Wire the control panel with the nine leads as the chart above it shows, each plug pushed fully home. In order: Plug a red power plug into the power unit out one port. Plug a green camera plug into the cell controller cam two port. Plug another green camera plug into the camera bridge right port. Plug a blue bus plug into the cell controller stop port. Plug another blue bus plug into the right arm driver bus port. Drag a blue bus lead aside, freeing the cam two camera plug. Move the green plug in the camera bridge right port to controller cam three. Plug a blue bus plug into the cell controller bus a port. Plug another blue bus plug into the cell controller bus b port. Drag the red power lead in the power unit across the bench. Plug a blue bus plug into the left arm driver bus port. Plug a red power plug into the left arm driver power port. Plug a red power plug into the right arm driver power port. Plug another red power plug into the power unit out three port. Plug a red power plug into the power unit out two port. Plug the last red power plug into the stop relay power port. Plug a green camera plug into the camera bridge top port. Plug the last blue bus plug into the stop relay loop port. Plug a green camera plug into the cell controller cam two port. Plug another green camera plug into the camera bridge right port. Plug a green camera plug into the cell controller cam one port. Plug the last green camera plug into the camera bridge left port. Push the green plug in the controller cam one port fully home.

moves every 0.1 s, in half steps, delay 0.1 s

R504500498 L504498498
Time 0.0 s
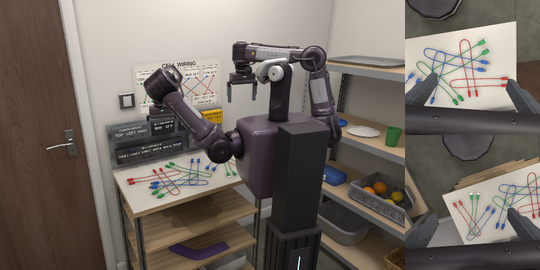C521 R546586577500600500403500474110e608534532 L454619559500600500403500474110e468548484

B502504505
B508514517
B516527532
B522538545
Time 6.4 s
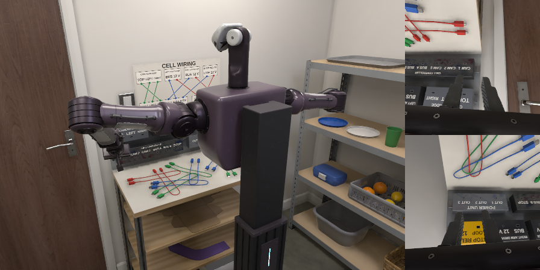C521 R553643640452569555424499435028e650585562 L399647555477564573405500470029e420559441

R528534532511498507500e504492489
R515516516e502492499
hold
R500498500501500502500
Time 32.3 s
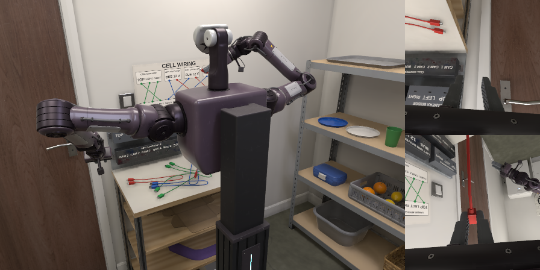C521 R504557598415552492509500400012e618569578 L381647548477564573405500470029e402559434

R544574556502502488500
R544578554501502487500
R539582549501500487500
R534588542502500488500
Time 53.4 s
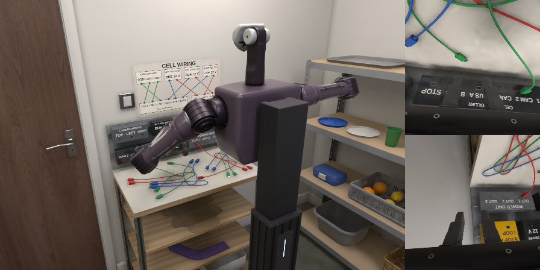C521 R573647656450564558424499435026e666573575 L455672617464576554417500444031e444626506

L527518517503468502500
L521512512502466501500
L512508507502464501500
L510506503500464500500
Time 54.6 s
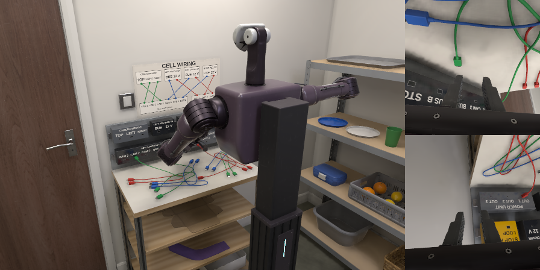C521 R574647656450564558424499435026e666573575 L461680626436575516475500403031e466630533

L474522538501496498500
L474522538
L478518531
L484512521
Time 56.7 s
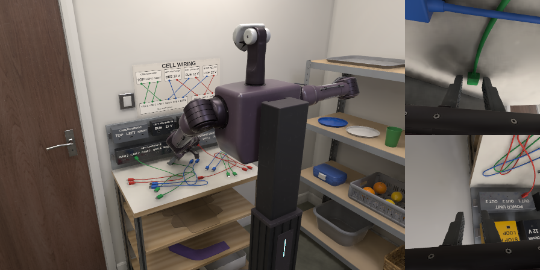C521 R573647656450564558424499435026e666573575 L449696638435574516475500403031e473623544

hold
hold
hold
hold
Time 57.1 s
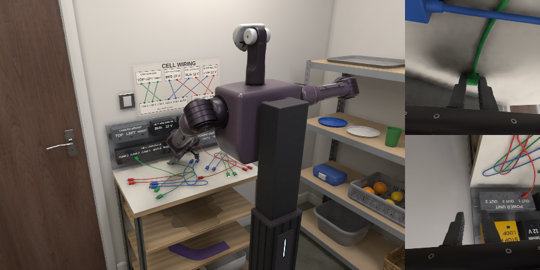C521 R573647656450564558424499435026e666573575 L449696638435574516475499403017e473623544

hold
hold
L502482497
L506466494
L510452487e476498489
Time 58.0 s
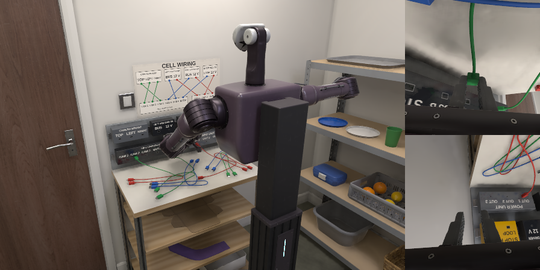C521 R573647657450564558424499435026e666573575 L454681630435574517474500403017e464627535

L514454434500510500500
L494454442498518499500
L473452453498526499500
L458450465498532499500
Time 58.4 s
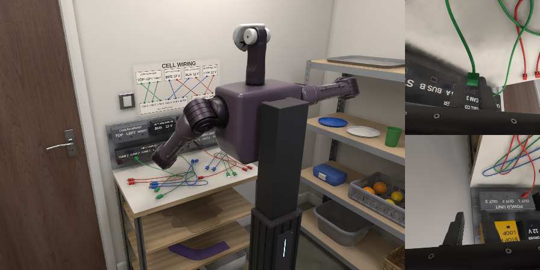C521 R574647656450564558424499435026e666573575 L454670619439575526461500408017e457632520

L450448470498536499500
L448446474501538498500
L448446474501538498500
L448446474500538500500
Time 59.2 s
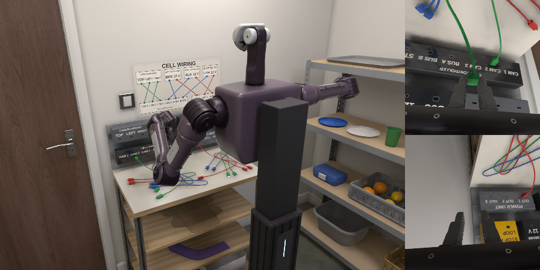C521 R573647656450564558424499435026e666573575 L432648608463576554418500443017e467643507

L456476510498520499500e514494553
L464488528500512500500e489484533
L469500535
L474504534
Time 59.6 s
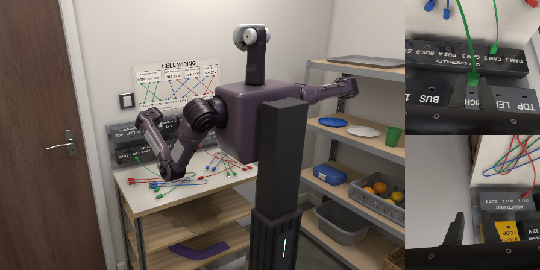C521 R573647657450564558424499435026e666573575 L424646613470577557412501452017e466640514

L481504526
L490502513
hold
hold
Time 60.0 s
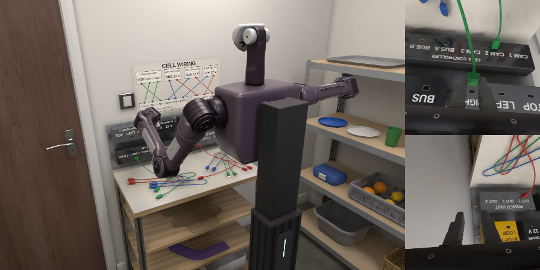C521 R573647656450564558424499435026e666573575 L421647617469576557412500452017e462638514

hold
L497498496
hold
L495498504
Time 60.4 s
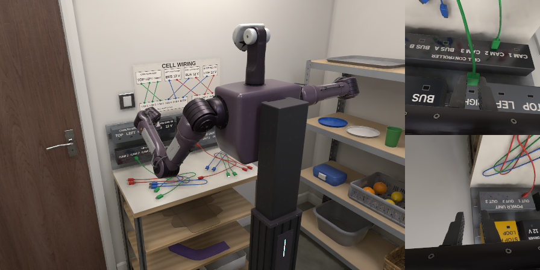C521 R573647656450564558424499435026e666573575 L421646617469576557412500452017e462638514

L490498515502500501500
L485498524
L479496530503502502500
L480496528
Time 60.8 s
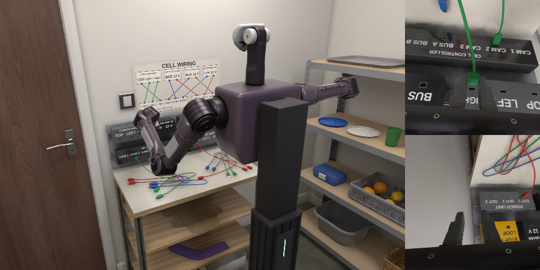C521 R573647656450564558424499435026e666573575 L418646623469575558412500452017e458635516

L486498517
L491498511502500501500
L493498508
L495496509
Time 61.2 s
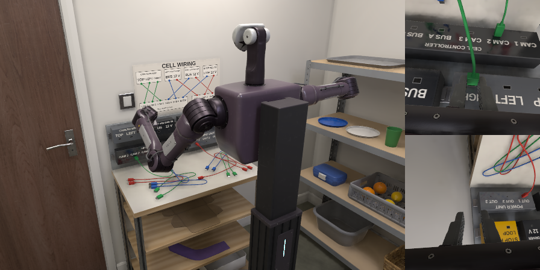C521 R573647656450564558424499435026e666573575 L415646626468575558412500452017e456633517

L493498512
L490498515
L489498517
L490498515
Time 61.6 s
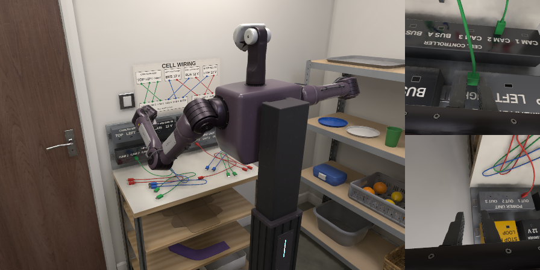C521 R574647656450564558424499435026e666573575 L414646628469575558412500452017e455631519

L492498510
hold
hold
hold
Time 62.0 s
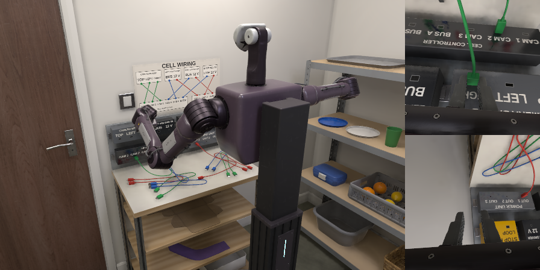C521 R574647656450564558424499435026e666573576 L414646628469576557412499453017e455631520

L497498501
L500498496
L501498494
hold
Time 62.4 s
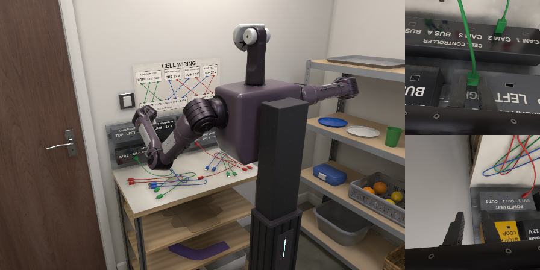C521 R573647657450565558424499435026e666573575 L414646628468575558412500452017e455632518

hold
L500498496500500500514
hold
hold
hold
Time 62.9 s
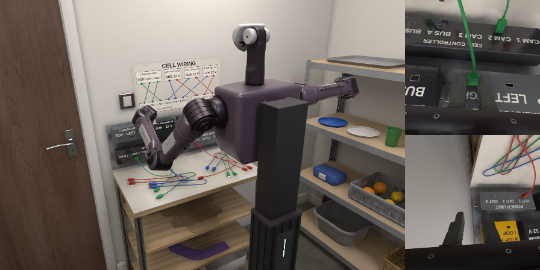C521 R573647657450564558424499435026e666573575 L414646628468575558412500452017e455632518

hold
hold
L505494491
L508486482
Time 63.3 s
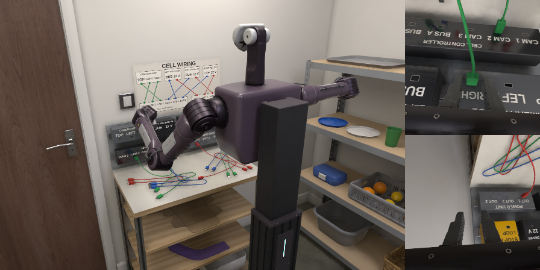C521 R573647656450564558424499435026e666573575 L415646627468575558412500452031e456632518

L517480466
L526478448
L534482434
L539488426
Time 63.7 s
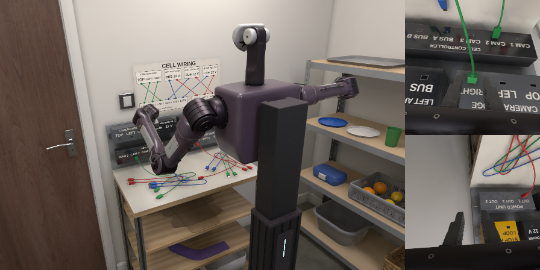C521 R573647656450564558424499435026e666573575 L420642617468575559412500452031e463638516

L538498423500496500497e580540496
L534508427498488499500e586538489
L529518440497482498500e558530466
L522526453495474497500
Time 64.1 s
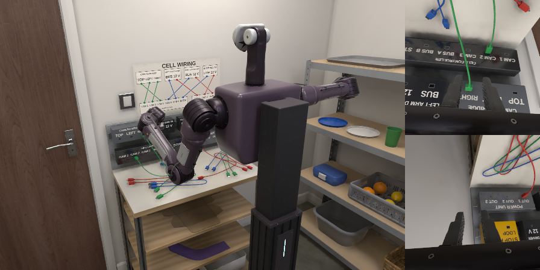C521 R574647656450564558424499435026e666573575 L428643603464575555416500446031e479646512

L517534461496470495500
L514540467496466495500
R499498497 L514540471496464495500
L514540471496464495500
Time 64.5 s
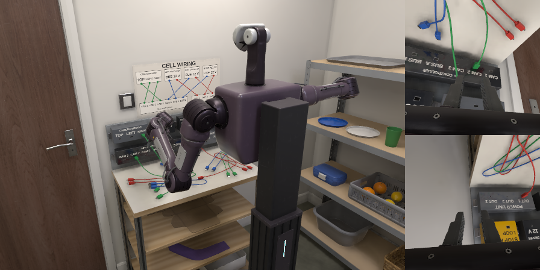C521 R573647656450564558424500435026e666573575 L432651596454578542433500426028e472647499

L514538471498466495500
L512538470498466495500
L512538470497464494500
L512540470497464494500
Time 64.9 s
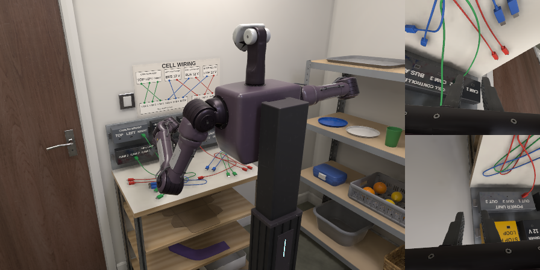C521 R574647656450564558424499435026e666573575 L435660590448581527455501411028e467645494

L513540473498464495500
L513538473498464495500
L514538471498466495500
L514540471498466495500
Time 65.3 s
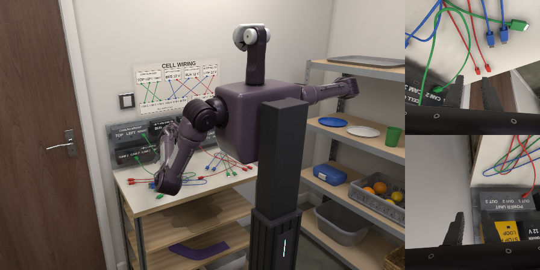C521 R574647657450564558424499435026e666573575 L438669584446583511481501402028e466645493

L511540472499466493500
L509540475499468493500
L505544478500474496500
L501544482499482497500
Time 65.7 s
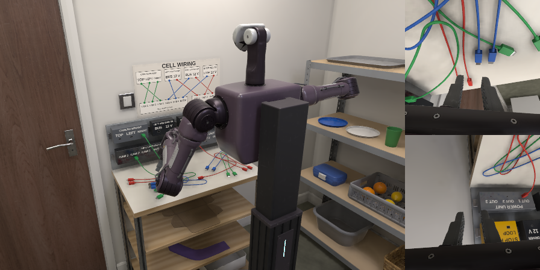C521 R574647656450564558424499435026e666573575 L440678579449586498505501400028e467645492

L495542488499490497500
L492536493501496498500
L495522497
L498508499
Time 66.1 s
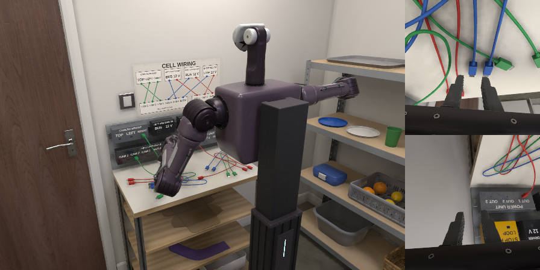C521 R574647656450564558424499435026e666573575 L439686578450586495510500400028e465644491

hold
hold
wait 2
L493508496500500500496
L484518496499500502500
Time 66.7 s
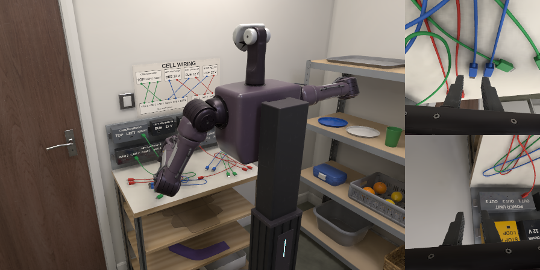C521 R574647656450564558424499435026e666573575 L439687578450586495509500400028e465644491

L479526497
L477530496501500503500
L481530497
L486526497
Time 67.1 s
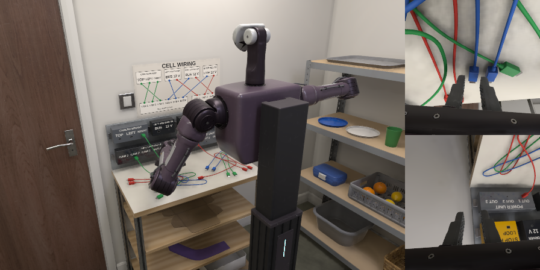C521 R574647657450564558424499435026e666573575 L434694577448585495510500400024e461642491

L492518498
L495512497
L497506498
hold
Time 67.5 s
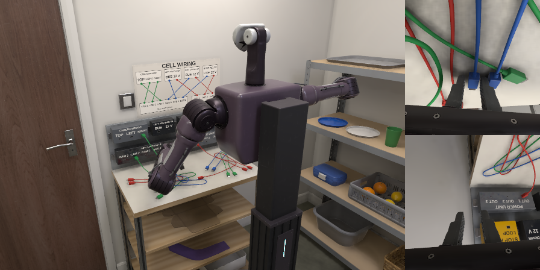C521 R574647656450564558424499435026e666573575 L433697577448585495510500400024e460641491

L499500497
L499500497500500500476
hold
hold
hold
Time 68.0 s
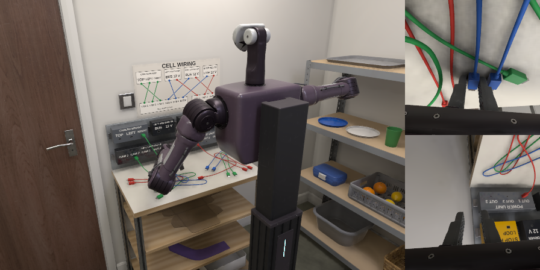C521 R574647656450564558424499435026e666573575 L433697578448585495510500400015e460641491

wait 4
L501500498
hold
hold
hold
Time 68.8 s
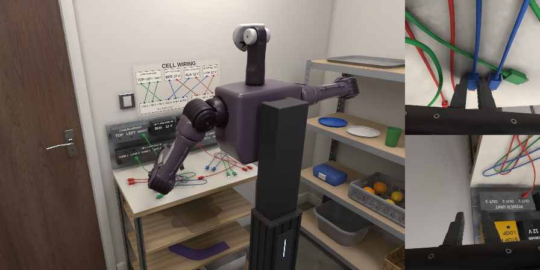C521 R574647656450564558424499435026e666573575 L433697578448585495510500400015e460641491

L502484497
L505466498500502500500
L508454502500504500500
L514448508500506500500
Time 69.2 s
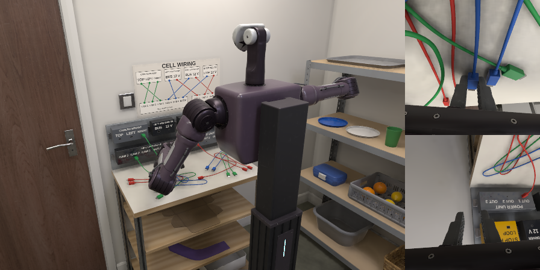C521 R574647657450564558424499435026e666573575 L434692578448585496508500400015e462642491

L522452519500512500500
L526464531500518500500
L533476544500528500500
L539484554500534500500
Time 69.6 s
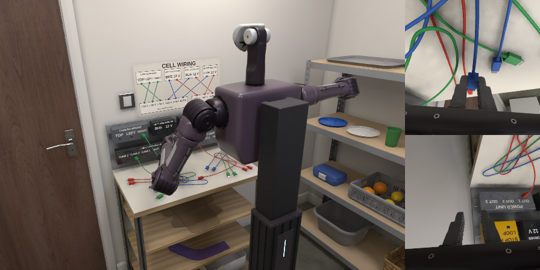C521 R574647656450564558424499435026e666573575 L439683583448585502497500400015e464643495

L541490557500536500500
L541492557502536501500
L543492558502538501500
L541490557501538498500
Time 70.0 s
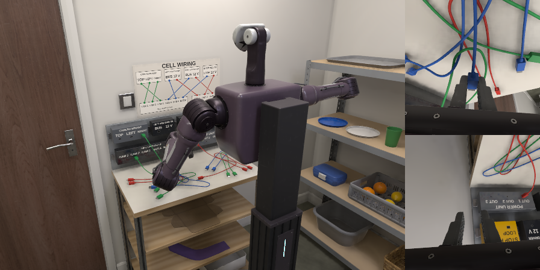C521 R574647657450564558424499435026e666573575 L448681597450585516470500405015e462642502

L541490557501538498500e503492545
L544492557500536500500e497488546
L541492557500536500500
L541492557501538498500
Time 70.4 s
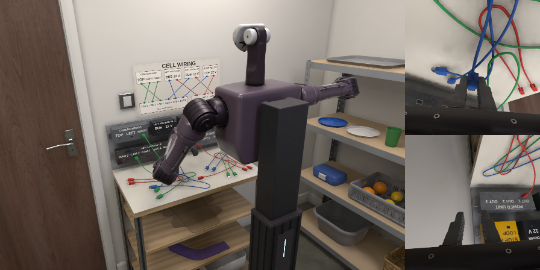C521 R574647657450564558424499435026e666573575 L457680610456585529444499417015e462639510

L542490556501538498500
L542490556500536500500
L540490556502536501500
L534492558503534499500
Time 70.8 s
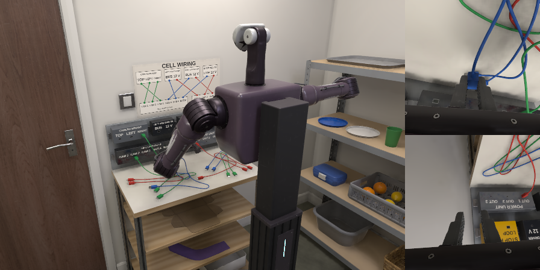C521 R574647656450564558424500435026e666573575 L466678623466585540423499436015e462636519

L521496557501526498500
L508500555501520498500e498470549
L494504552500512500500
L483506548
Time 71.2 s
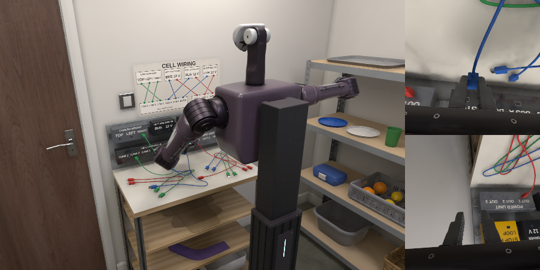C521 R574647657450564558424499435026e666573575 L470678637474585546413500451015e461630529

L480506537
L484504525
L491502511
L496498503
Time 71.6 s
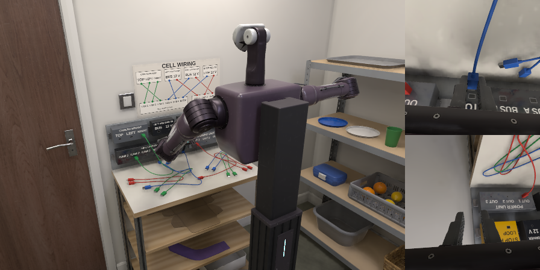C521 R574647657450564558424499435026e666573575 L466680644475585546412500452015e462627534

hold
hold
hold
hold
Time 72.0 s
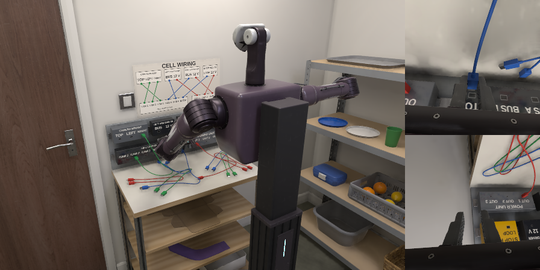C521 R574647656450564558424499435026e666573575 L466680645475585546412500452015e462627534

L492498507
L486498517
L485498519
L486496517
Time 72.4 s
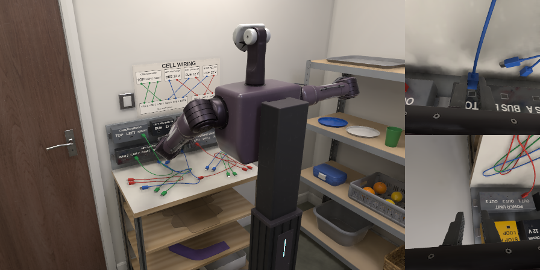C521 R574647656450564558424499435026e666573575 L464680648475585546412500452015e463625537

L489498512
L492496510
L493498508
L492498510
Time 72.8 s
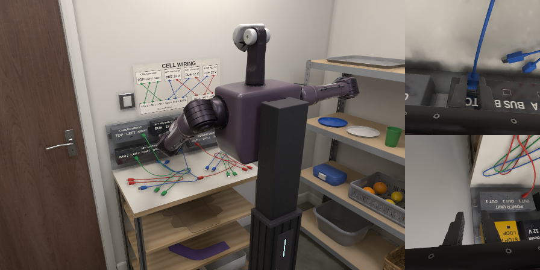C521 R574647656450564558424499435026e666573575 L462680651475585546412500452015e464623539

L491498511
L490496513
L491496516
L490496515
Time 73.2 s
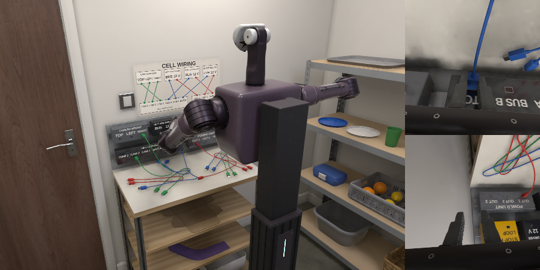C521 R574647656450564558424500435026e666573575 L461680653475586545412499452015e465621542

L490496513504500500500
hold
hold
hold
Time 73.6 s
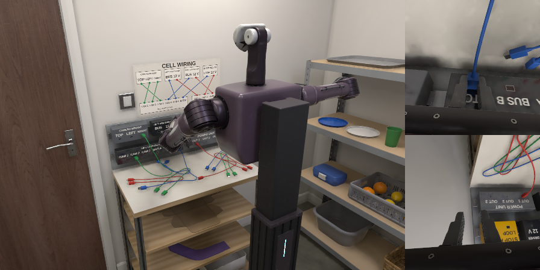C521 R574647656450564558424499435026e666573575 L460680654475585545412500452015e465620542

hold
L498496499
L501496494
hold
hold
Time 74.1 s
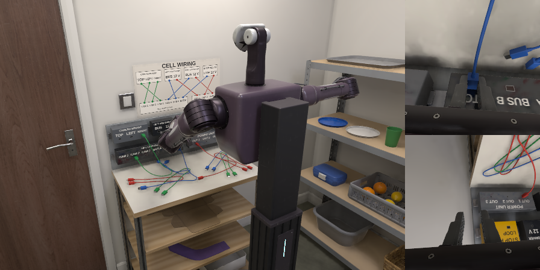C521 R573647657450565558424499435026e666573575 L460680654475585546412500452015e464621541

L501496494
hold
L503496495500500500514
hold
hold
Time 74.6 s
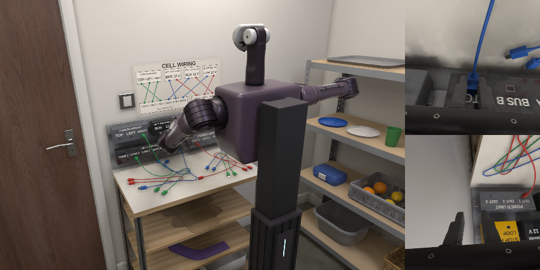C521 R573647657450564558424499435026e666573575 L460680654474585546412500452015e464621541

hold
hold
hold
L498498495
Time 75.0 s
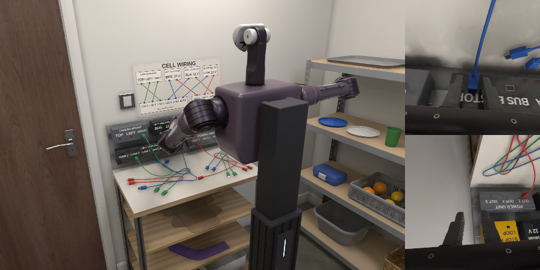C521 R574647656450564558424499435026e666573575 L461679653475585546412500452029e464622541

L503488486
L510480474
L521474459e488514477
L528472445
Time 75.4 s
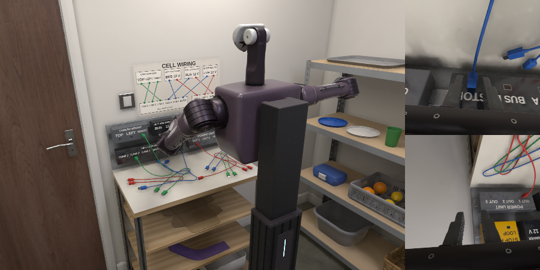C521 R574647657450564558424499435026e666573575 L462677650475585546412500452029e462624537

L533472432
L533476424
L519482424
L501492428
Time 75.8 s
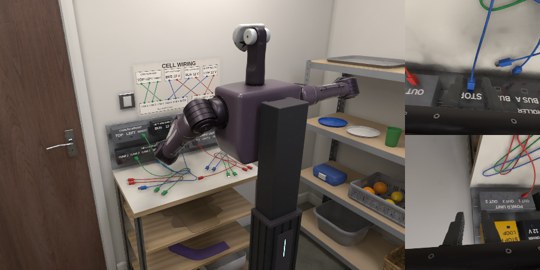C521 R574647656450564558424499435026e666573575 L470671635475585547412500452029e462633526

L472504434
L448514441500500500500e468504446
L428520449500498500500
L419524457502498501500
